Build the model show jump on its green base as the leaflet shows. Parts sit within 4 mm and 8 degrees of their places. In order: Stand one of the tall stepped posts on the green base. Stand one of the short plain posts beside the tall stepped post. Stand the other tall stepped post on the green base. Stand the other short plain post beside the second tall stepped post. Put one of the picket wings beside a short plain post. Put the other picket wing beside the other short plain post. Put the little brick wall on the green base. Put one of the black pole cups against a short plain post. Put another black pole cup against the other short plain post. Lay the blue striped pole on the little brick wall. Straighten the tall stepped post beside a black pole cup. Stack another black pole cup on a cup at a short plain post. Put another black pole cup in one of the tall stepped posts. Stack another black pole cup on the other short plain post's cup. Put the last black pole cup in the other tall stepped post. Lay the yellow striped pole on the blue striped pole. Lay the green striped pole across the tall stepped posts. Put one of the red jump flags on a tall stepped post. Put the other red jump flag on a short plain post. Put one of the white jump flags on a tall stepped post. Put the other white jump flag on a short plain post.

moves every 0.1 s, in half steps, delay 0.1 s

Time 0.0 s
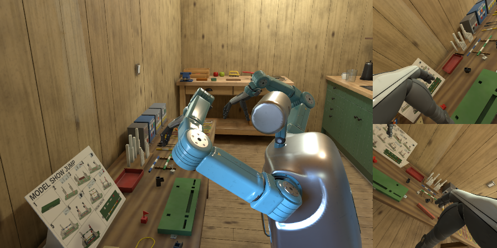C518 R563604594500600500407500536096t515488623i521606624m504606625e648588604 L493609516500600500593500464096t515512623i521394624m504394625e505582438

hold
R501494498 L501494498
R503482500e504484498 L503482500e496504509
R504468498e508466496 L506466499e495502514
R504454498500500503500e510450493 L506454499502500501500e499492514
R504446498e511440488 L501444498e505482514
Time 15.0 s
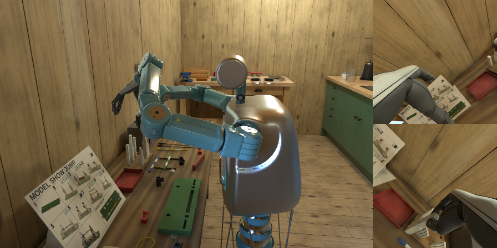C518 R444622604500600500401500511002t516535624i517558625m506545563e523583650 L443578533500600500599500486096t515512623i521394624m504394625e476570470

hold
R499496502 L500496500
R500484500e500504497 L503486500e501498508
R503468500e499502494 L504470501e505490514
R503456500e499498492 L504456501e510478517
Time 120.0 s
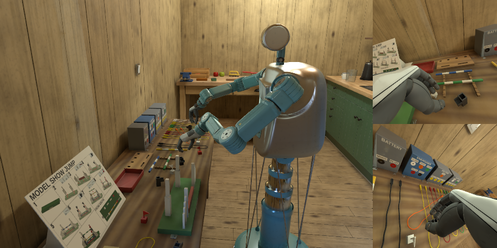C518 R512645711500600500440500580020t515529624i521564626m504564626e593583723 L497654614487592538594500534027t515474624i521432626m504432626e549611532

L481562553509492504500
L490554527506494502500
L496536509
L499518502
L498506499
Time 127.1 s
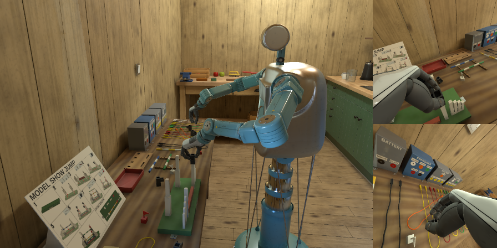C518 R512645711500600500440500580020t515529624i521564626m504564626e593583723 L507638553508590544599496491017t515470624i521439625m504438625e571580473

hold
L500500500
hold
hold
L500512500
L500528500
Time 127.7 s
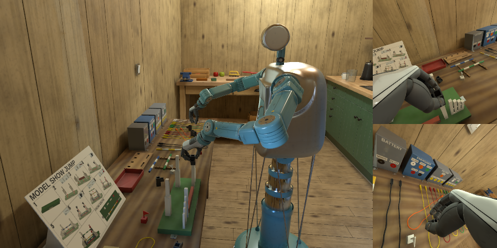C518 R512645711500600500440500580020t515529624i521564626m504564626e593583723 L507639553508590544599496491017t515470624i521438625m504438625e571581473

L500546500
L502560501
L502566501
L501568498
L501568498499500502500
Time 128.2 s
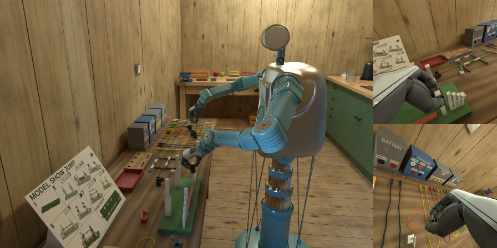C518 R512645711500600500440500580020t515529624i521564626m504564626e593583723 L507651553508590544599496491017t515470624i521438625m504438625e571586475

L500566500e495528516
L500556500
L500542500
L501530498
L500522500
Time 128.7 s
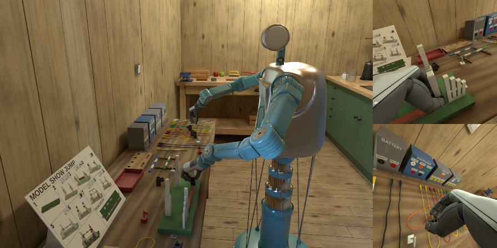C518 R512645711500600500440500580020t515529624i521564626m504564626e593583723 L507667553507590543600497491017t515470624i521438625m504438625e570593479

L500514500
Lt501483495i499512496
hold
hold
R500504510498508503500t500497500i500503500m500503500 Lt501489497i500508498m500503499
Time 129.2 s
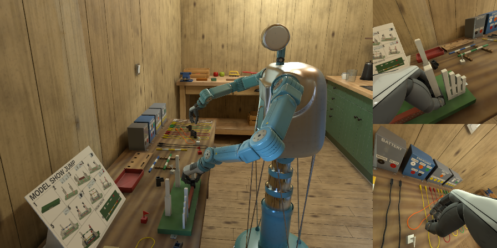C518 R512645711500600500440500580020t515529624i521564626m504564626e593583723 L507669553507590543600497491017t515470624i521439625m504438625e570595480

R503510522495518506500t500492500i500508500m500508500 Lt500497500i500502500m500501500
R505518541494530511500 Lt500501500i500499500m500499500
R505522554492542517500 Lt500501500i500498500m500498500
R507528565492552521500 L500500500t500501500i500498500m500497500
R508532570492558524500 L500498500t500502500i500497500m500497500
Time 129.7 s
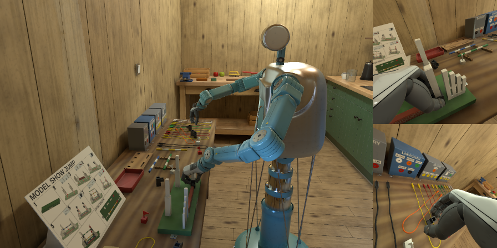C518 R513648719491600496457499590035t515522624i521572626m504572626e595585723 L507670553507590543600497491021t515472624i521437626m504436625e570595480

R509534572494560525500 L500490497t500506500i500493500m500494500
R509534572498560526500 L499478492t500505500
R509536572501560526500e490520487 L498462493t500503500
R507538568504558525500 L498450496
R506536559506554522500 L498438499
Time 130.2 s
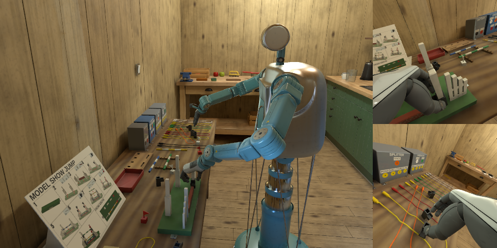C518 R514657738468595503510500599036t515521624i521572626m504572626e596590721 L507665552507590543600497491033t515477624i521430626m504430625e571592478

R504536548507546518500 L500428500
R504532535506528512500 L498424499
R502526521504512505500 L497424498
R500514510 L490428493500504500500
R500504503 L484434488498508499500
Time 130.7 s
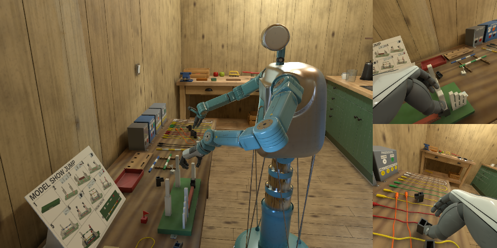C518 R515665750459589519542500591036t515521624i521572626m504572626e591596716 L506647552507590543600497491033t515477624i521429626m504430625e571583474

R500500500500500500500 L481450486494522501500
L478468486490538503500
L473480483489544504500
L472486481489546504500
L472492481488546506500
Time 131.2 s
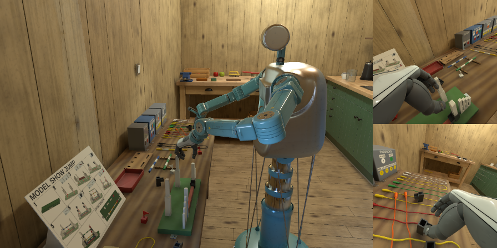C518 R515666751459589520543500590036t515521624i521572626m504572626e591596715 L501635548515593535595497468033t515477625i521429626m504430625e568577473

L470494483490546507500
L468496489491546508500
L466496492491548508500
L464496498490548510500e457504535
L466498502492546511500
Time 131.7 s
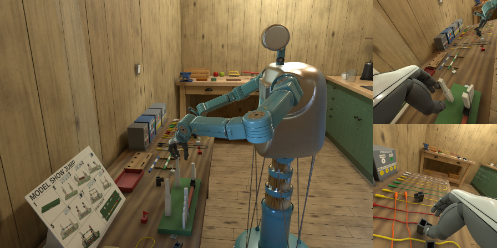C518 R515666750459589520543500590036t515521624i521572626m504572626e591596715 L493633543520596519574498432033t515477624i521429626m504430625e560579479

L465498507493546512500
L466498509493546512500
L466498512493546512500
L466498515495544514500
L466498515498544513500
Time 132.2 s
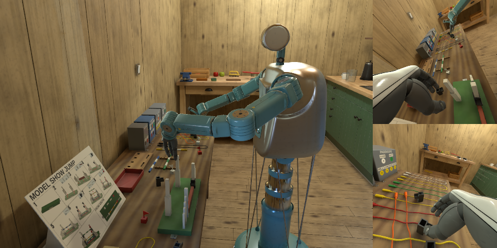C518 R515666750459589520543500590036t515521624i521572626m504572626e591596715 L484633545515599505540499408033t515477624i521429626m504430625e548580491

L468498516498546513500
L470498517498546513500
L471498519498542513500
L476498515500534510500
L484498511501524508500
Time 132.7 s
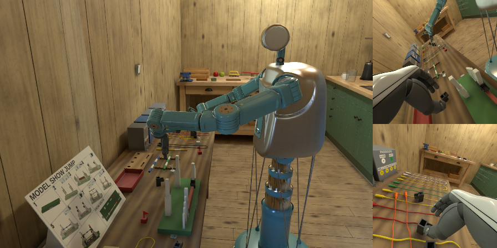C518 R515666750459589520543500590036t515521624i521572626m504572626e591596715 L475632549504600500500500400033t515477625i521429626m504430625e538579508

L492500504499514504500
hold
L500500500500500500500
hold
hold
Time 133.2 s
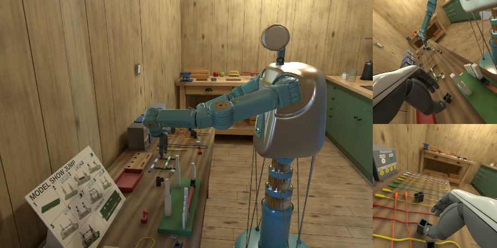C518 R515666750459589519543500590036t515521624i521572626m504572626e591596715 L473632550500600500488500401033t515477625i521429626m504430625e535578514

R496510499t500502500i500498500m500498500
R490522500t501505499i500496499m500498499
R484532501t500502500i500498500m500498500
R482536504500498503500
R484534505
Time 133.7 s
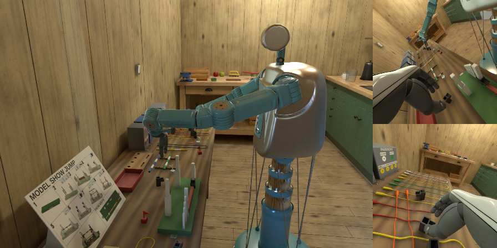C518 R513670751459589519543500590031t515524624i521569625m504571625e588599712 L473632550500600500489500401033t515477625i521429626m504430625e535578514

R488526506500500500500
R493512502
hold
hold
Rt500502500i500496500m500497500
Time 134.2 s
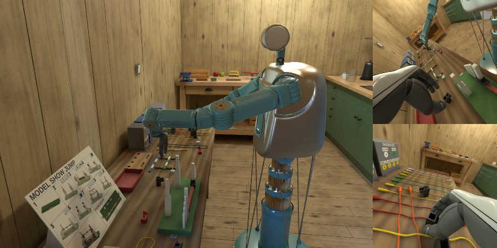C518 R510675751459589519542500591032t515523624i521570626m504570626e584601708 L473632550501600500489500401033t515477624i521429626m504430625e535578514

Rt500504500i500494500m500494500
Rt500504500i500493500
Rt500504500i500493499m500494499
Rt500504500i500493499m500494499
Rt500501500i500494500m500495500
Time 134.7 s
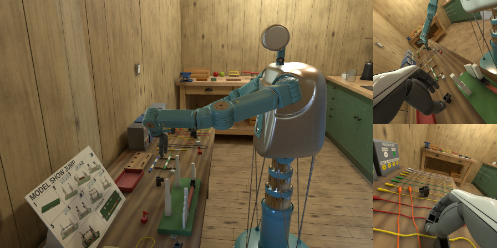C518 R510675751459589519542500591020t515527624i521562626m504563625e584601708 L473632550501600500489500401033t515477625i521429626m504430625e535578514

Ri500499500m500501500
Rt501508498i500496498m500500499
Rt501516496i500493497m500498498
Rt502518495i499490496m501495498
R500498500
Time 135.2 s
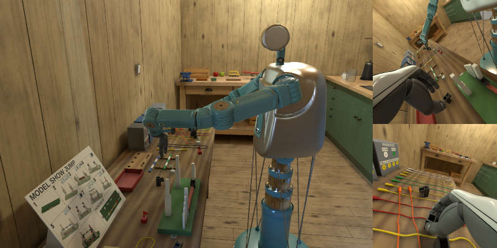C518 R510675751459589519542500591018t515529624i521561625m504562625e584601708 L473632550501600500489500401033t515477625i521429626m504430625e535578514

R500486500i499489496m500494498
R500472500m500494498
R500460500
R500450497e514474525
R501438486e517468530
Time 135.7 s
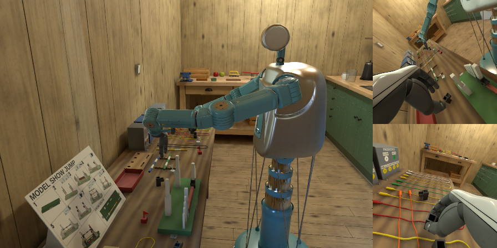C518 R510669751459589519542500591017t515529624i521561625m504562625e586599711 L473632550501600500489500401033t515477625i521429626m504430625e535578514

R505432469
R510444440
R512464414
R514480401
R515488396
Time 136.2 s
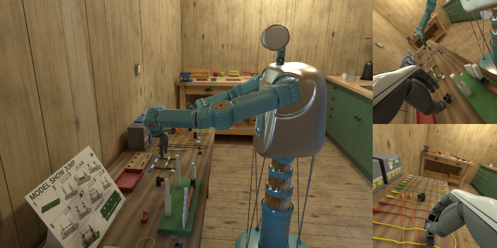C518 R513655737458589519542500591017t515529624i521561625m504562625e590594717 L473632550501600500489500401033t515477624i521429626m504430625e535578514

R513494395e489514484
R513496395e483516480
R512494397e479520474
R515494399e479524472
R513494405e477524468
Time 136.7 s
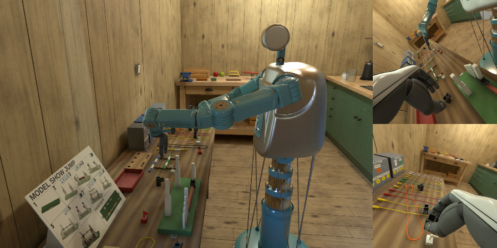C518 R516653710458589519542500591017t515529624i521561625m504562625e588598712 L473632550501600500489500401033t515477625i521429626m504430625e535578514

R512496414e478522466
R509496434e480514473
R505498456e478496489
R503498480e484488498
Re493492500
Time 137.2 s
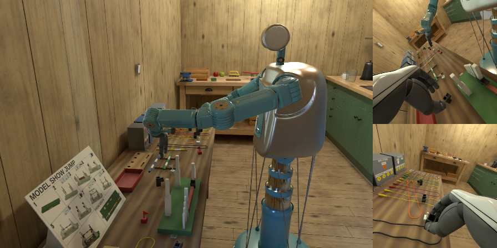C518 R519652692458589519542500591017t515529624i521561625m504562625e582602706 L473632550501600500489500401033t515477625i521429626m504430625e535578514

R500500500
hold
hold
B501505500
B504514500
B507525500
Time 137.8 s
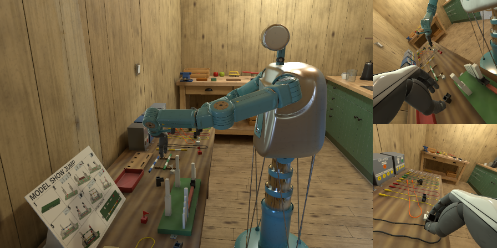C518 R519652691459589519542500591017t515529624i521561625m504562625e581601705 L473632550500600500489500401033t515477624i521429626m504430625e535578514

B509534500
B511543500
B513550500
B515556500
B516560500
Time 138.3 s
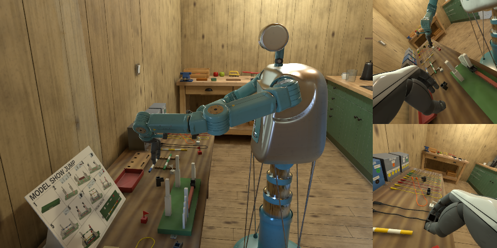C518 R511652673459589519542500591017t515529624i521561625m504562625e573601686 L465632531500600500489500401033t515477625i521429626m504430625e527578495

B517563500
B517565500
Rt501517495 B517565500
B516563500
B515560501
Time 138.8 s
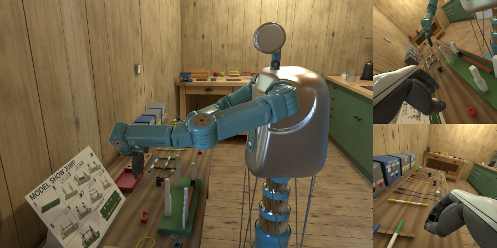C518 R497652639459589519542500591017t515529624i521561625m504562625e559601653 L451632498501600500489500401033t515477625i521429626m504430625e513578462

B514555501
B513548500
B511540500
B509532500
B506523500
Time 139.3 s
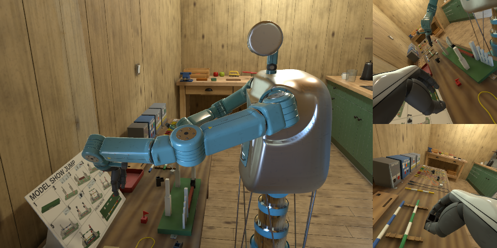C518 R486652611459589519542500591017t515529624i521561625m504562625e548601626 L440633470501600500489500401033t515477625i521429626m504430625e502578434

B503513500
hold
hold
hold
hold
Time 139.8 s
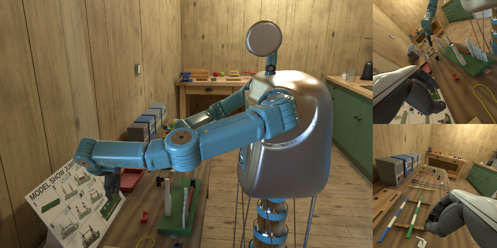C518 R483652606459589519542500591017t515529624i521561625m504562625e545601619 L437632464501600500489500401033t515477624i521429626m504430625e499578428

hold
hold
hold
R495496484500492500500
R487490463500482500500
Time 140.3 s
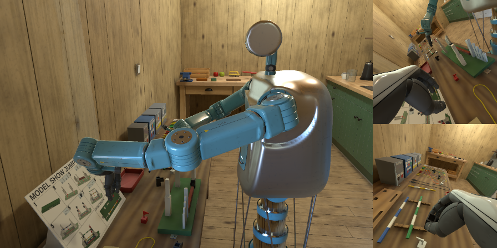C518 R483652606459589519542500591017t515529624i521561625m504562625e545601619 L437632464501600500489500401033t515477624i521429626m504430625e499578428

R478484436500470500500
R472478414500460500500
R469476397500450500500e466492475
R469472390500446500500e463488473
R473472385500446500500e464488468
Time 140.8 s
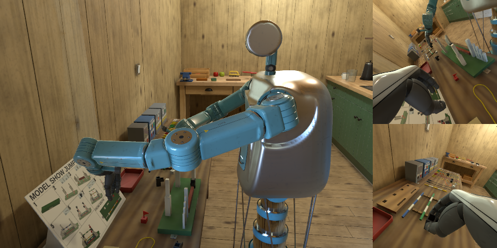C518 R477647587455589506513500599017t515529624i521561625m504562625e540601615 L437632464501600500489500401033t515477624i521429626m504430625e499578428

R477472383499446502500e465490467
R483470382497444500500e467490468
R490470383498444499500e468488466
R503470382500446500500e471486466
R511470384500446500500e472488467
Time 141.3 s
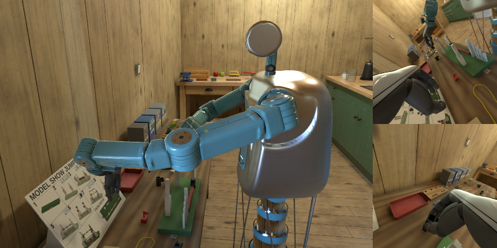C518 R472640555458589483464500593017t515529624i521561625m504562625e530598606 L437632464501600500489500401033t515477625i521429626m504430625e499578428

R523470385498444499500e475488469
R535470389498444499500e477488471
R549470394499446502500e480488473
R561472398499446502500e483492472
R565476399498446499500e484492468
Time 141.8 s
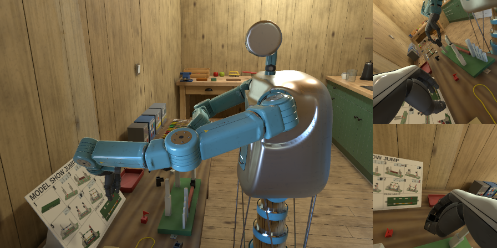C518 R480632525471589465423500564017t515529624i521561625m504562625e524594597 L437632464501600500489500401033t515477625i521429626m504430625e499578428

R566484402500446497500e483494465
R558504411500450500500e488500469
R549524427500456500500e496508475
R532536454498470499500e504512488
R516536479498484499500
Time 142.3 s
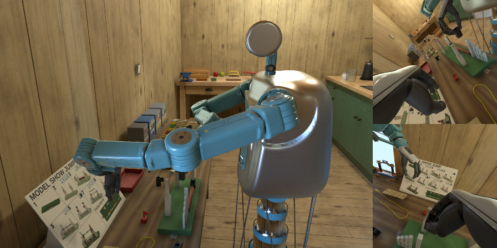C518 R497631500490589456403500523017t515529624i521561625m504562625e520594588 L437632464501600500489500401033t515477625i521429626m504430625e499578428

R504522495m500496499
hold
R499500502
hold
hold
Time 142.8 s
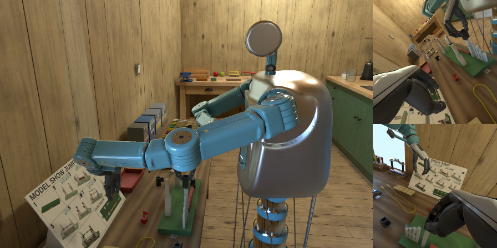C518 R499635497493589455401501516017t515529624i521561625m504562625e521596588 L437632464501600500489500401033t515477624i521429626m504430625e499578428

hold
R500502500
R501506498503504500500
R503510500504504498500
R503508500
R500508500
R500510500
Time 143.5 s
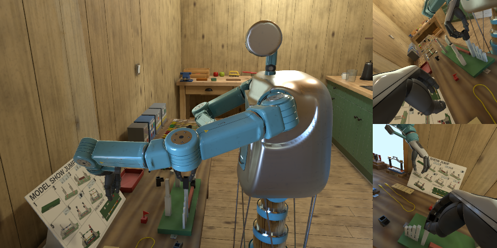C518 R499637497493590457402501518017t515529624i521561625m504562625e521597587 L437632464501600500489500401033t515477625i521429626m504430625e499578428

R500512500
R500508500
hold
hold
R500516500
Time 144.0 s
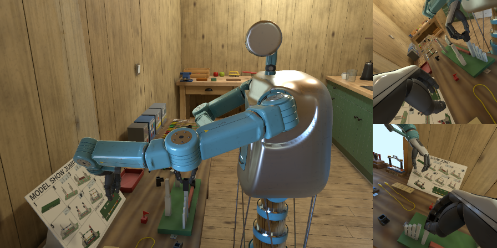C518 R499639497493590457402501518017t515529624i521561625m504562625e522598587 L437632464501600500489500401033t515477624i521429626m504430625e499578428

R500534500
R499552502e510518500
R499562502e513520500
R500566503e517524498
R502566501e518526496
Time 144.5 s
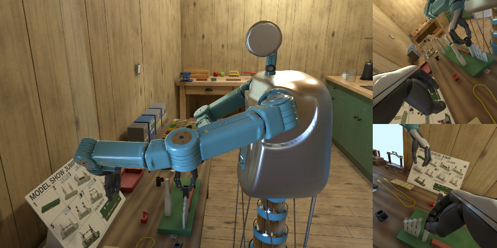C518 R499649497493590457402501518017t515529624i521561625m504562625e524601587 L437632464501600500489500401033t515477624i521429626m504430625e499578428

R502566501e519526494
R500564500e518524493
R500552500t503517495m500494498
R500538500
R500526500
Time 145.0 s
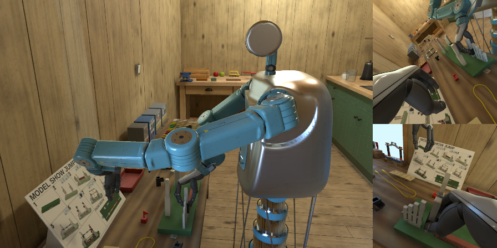C518 R499665498493590457402501518017t515529624i521561625m504562625e529608586 L437632464501600500489500401033t515477625i521429626m504430625e499578428

R500520500
hold
hold
R500500500
hold
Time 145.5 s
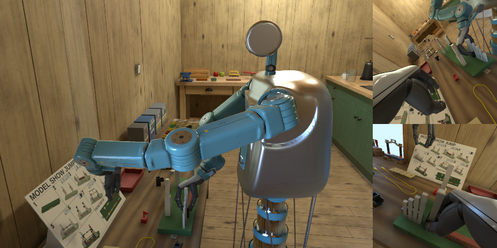C518 R499670498493590457402501518017t516529624i521561625m504561625e530610585 L437632464501600500489500401033t515477625i521429626m504430625e499578428

Rt501513497i500492498m500497499
Rt500504499i500497499m500499499
Rt500499500i500501500m500501500
Rt500499500i500501500m500501500
Rt500498500i500502500m500502500
Rt500498500i500502500m500503500
Rt500495500i500507500m500507500
